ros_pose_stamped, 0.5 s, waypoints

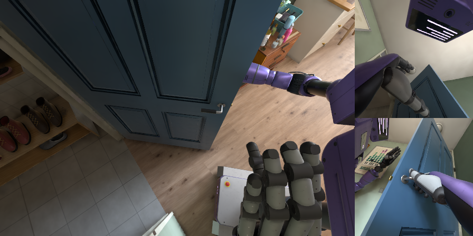R 561 -500 948, 23 92 -31, 31 24 92, 0, tips 113 167 139, 40 140 183, 8 147 195, -23 137 185, -56 120 159. L 442 -82 1501, 25 -93 28, 5 -28 -96, 168, tips 26 19 216, 37 -183 218, 7 -183 219, -22 -184 213, -49 -181 180. Camera 599 28 1867, 12 -39 -91, -98 -18 -5
right_pose: {position: {x: 0.5611, y: -0.4998, z: 0.9477}, orientation: {x: 0.197, y: 0.786, z: 0.586, w: 0.001}}
right_gripper: {position: 0.0000}
right_thumb: {thumb_x: 0.1126, thumb_y: 0.1671, thumb_z: 0.1394}
right_index: {index_x: 0.0404, index_y: 0.1404, index_z: 0.1835}
right_middle: {middle_x: 0.0082, middle_y: 0.1473, middle_z: 0.1947}
right_ring: {ring_x: -0.0227, ring_y: 0.1372, ring_z: 0.1848}
right_little: {little_x: -0.0557, little_y: 0.1197, little_z: 0.1595}
left_pose: {position: {x: 0.4417, y: -0.0821, z: 1.5009}, orientation: {x: -0.084, y: 0.593, z: -0.795, w: 0.097}}
left_gripper: {position: 0.1680}
left_thumb: {thumb_x: 0.0264, thumb_y: 0.0188, thumb_z: 0.2161}
left_index: {index_x: 0.0368, index_y: -0.1825, index_z: 0.2183}
left_middle: {middle_x: 0.0070, middle_y: -0.1831, middle_z: 0.2192}
left_ring: {ring_x: -0.0219, ring_y: -0.1840, ring_z: 0.2128}
left_little: {little_x: -0.0490, little_y: -0.1809, little_z: 0.1799}

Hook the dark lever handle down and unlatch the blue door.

right_pose: {position: {x: 0.5627, y: -0.5126, z: 0.9463}, orientation: {x: 0.198, y: 0.791, z: 0.578, w: -0.002}}
right_thumb: {thumb_x: 0.1129, thumb_y: 0.1671, thumb_z: 0.1394}
right_middle: {middle_x: 0.0082, middle_y: 0.1475, middle_z: 0.1947}
right_ring: {ring_x: -0.0227, ring_y: 0.1371, ring_z: 0.1848}
right_little: {little_x: -0.0560, little_y: 0.1204, little_z: 0.1589}
left_pose: {position: {x: 0.4416, y: -0.0814, z: 1.5007}, orientation: {x: -0.084, y: 0.592, z: -0.795, w: 0.097}}
left_thumb: {thumb_x: 0.0263, thumb_y: 0.0185, thumb_z: 0.2162}
left_index: {index_x: 0.0369, index_y: -0.1823, index_z: 0.2183}
left_middle: {middle_x: 0.0070, middle_y: -0.1829, middle_z: 0.2193}
left_ring: {ring_x: -0.0219, ring_y: -0.1840, ring_z: 0.2127}
left_little: {little_x: -0.0491, little_y: -0.1807, little_z: 0.1800}
